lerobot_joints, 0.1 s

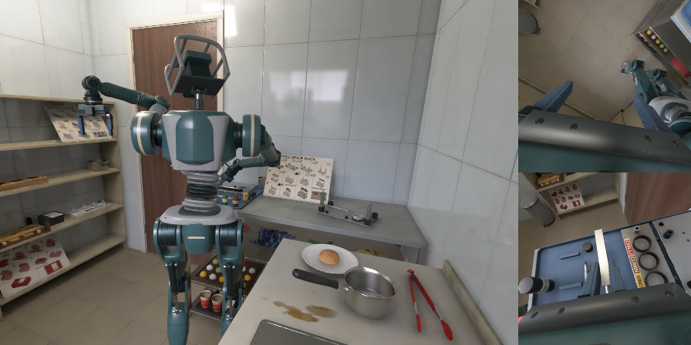R joints 62 25 -82 67 94 -36 -38, 590 -20 72, 29 64 -71, 91 -42 0, 15. L joints 110 0 58 122 55 104 48, 153 475 424, 0 0 -100, 0 -100 0, 110. Torso joints 480. Base. Camera -1039 -172 519, 97 -7 -22, -6 -100 3
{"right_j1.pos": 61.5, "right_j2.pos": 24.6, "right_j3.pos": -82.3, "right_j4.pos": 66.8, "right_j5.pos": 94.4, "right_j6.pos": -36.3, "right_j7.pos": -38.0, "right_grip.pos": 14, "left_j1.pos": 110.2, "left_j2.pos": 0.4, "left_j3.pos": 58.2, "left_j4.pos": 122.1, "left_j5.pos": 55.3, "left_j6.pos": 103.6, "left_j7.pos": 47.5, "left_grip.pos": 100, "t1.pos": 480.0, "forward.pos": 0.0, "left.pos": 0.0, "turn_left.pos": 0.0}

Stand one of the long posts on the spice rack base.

{"right_j1.pos": 61.6, "right_j2.pos": 24.7, "right_j3.pos": -82.4, "right_j4.pos": 67.0, "right_j5.pos": 94.3, "right_j6.pos": -36.3, "right_j7.pos": -37.9, "right_grip.pos": 0, "left_j1.pos": 110.3, "left_j2.pos": 0.5, "left_j3.pos": 58.2, "left_j4.pos": 122.1, "left_j5.pos": 55.3, "left_j6.pos": 103.5, "left_j7.pos": 47.4, "left_grip.pos": 100, "t1.pos": 480.1, "forward.pos": 4.6, "left.pos": -18.4, "turn_left.pos": -2.2}
